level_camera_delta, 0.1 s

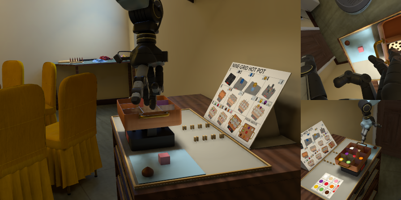R -18 208 867, -3 97 -24, 24 24 94, 152, tips 0 -117 161, 30 111 167, 0 65 178, -30 -25 119. Camera 424, -1 23 97, 100 4 0

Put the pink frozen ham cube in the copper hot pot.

R517511451499516503500t500500500i500500500m500500500r500500500
